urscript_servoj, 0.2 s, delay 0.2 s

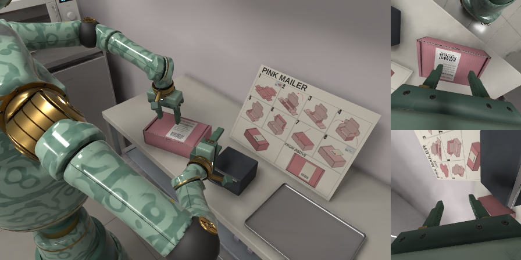R joints 32 66 -76 114 -60 -48 54, 472 -251 159, 93 36 -5, -5 1 -100, 60. L joints 83 3 -97 83 104 -99 134, 446 -36 138, 13 5 -99, -36 93 0, 60. Torso joints 448. Base. Camera -44 -702 775, 52 56 -65, 73 -68 0
servoj([0.5624, 1.1504, -1.3340, 1.9811, -1.0534, -0.8320, 0.9501]) # right
rq_move(115) # right
servoj([1.4536, 0.0565, -1.6984, 1.4470, 1.8178, -1.7352, 2.3343]) # left
rq_move(115) # left
set_torso([0.448])
set_base([0.000, 0.000, 0.0000])

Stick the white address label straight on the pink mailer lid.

servoj([0.5619, 1.1493, -1.3342, 1.9804, -1.0524, -0.8324, 0.9491]) # right
servoj([1.5438, 0.3351, -1.7224, 1.8323, 1.8683, -1.7619, 2.4413]) # left
rq_move(80) # left
set_base([0.000, 0.000, 0.0001])
